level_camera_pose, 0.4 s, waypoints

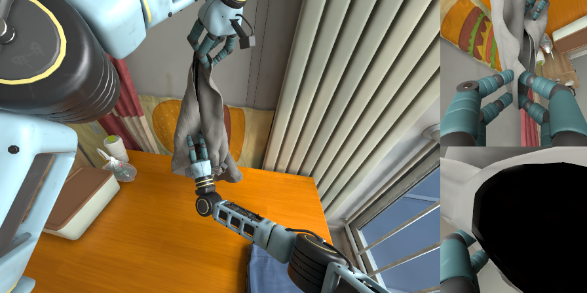R -91 357 457, -26 -57 78, -17 82 54, 40, tips 19 -29 131, 19 27 130, -19 27 131, -19 -27 130. L -34 92 450, -38 81 45, -77 0 -64, 0, tips 18 10 129, 19 -6 128, -19 -8 129, -19 8 129. Base. Head 8 40. Camera 748, 0 65 76, 100 0 0
R477589364474443578483582554040t500500500i500500500m500500500r500500500 L492523363462581545423500436000t500500500i500500500m500500500r500500500 B500500500 E500500

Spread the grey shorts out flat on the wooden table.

R477589365474443578483582554036t500503501i500499501m500499501r500500501 L492523362462581546423500436000t501482491i500524485m500526484r500472482
